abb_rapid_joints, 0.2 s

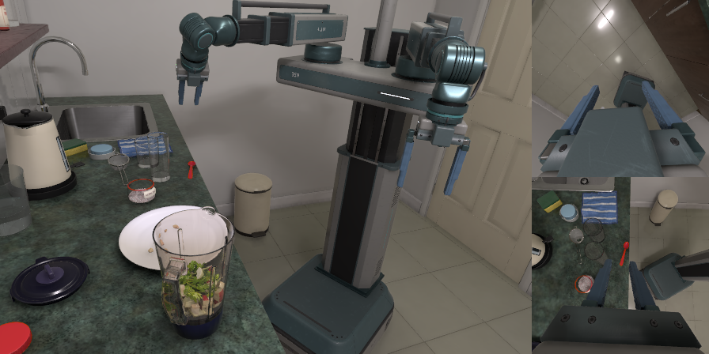R joints 1 79 88 -31 -105 -62, 557 -292 1185, -26 -49 -83, -85 53 -5, 33. L joints 25 31 64 0 -90 -1, 501 378 1144, 0 0 -100, 41 -91 0, 80. Torso joints 894. Camera 1231 541 1471, -70 -55 -44, -64 77 6
T_ROB_R: MoveAbsJ [0.5,79.5,88.5,-30.7,-104.9,-61.6], vmax, fine, tool0;
T_ROB_R: g_MoveTo 32.5;
T_ROB_L: MoveAbsJ [24.9,30.8,64.4,0.2,-90.0,-0.7], vmax, fine, tool0;
T_ROB_L: g_MoveTo 80.0;
Set_torso [893.7];

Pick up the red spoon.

T_ROB_R: MoveAbsJ [3.3,73.0,81.9,-33.4,-105.9,-65.1], vmax, fine, tool0;
